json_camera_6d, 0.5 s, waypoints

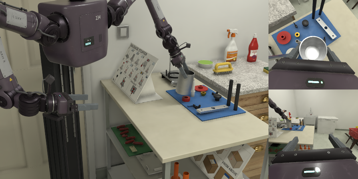R -162 44 1146, 90 -2 43, 42 24 -87, 110. L 308 -93 1866, 50 85 18, -29 35 -89, 89. Base. Camera 821, 0 -92 -39
{"right": {"position": [-0.162, 0.044, 1.146], "rotation": [0.084, -0.970, -0.229, 0.422, 0.243, -0.874], "gripper": 0.110}, "left": {"position": [0.308, -0.093, 1.866], "rotation": [0.818, -0.388, -0.425, -0.293, 0.355, -0.888], "gripper": 0.089}, "base": [0.000, 0.000, 0.000]}

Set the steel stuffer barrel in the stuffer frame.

{"right": {"position": [-0.163, 0.044, 1.145], "rotation": [0.084, -0.970, -0.230, 0.422, 0.244, -0.873], "gripper": 0.110}, "left": {"position": [0.234, -0.166, 1.941], "rotation": [0.800, -0.600, -0.014, 0.281, 0.395, -0.875], "gripper": 0.080}, "base": [0.000, 0.000, 0.000]}
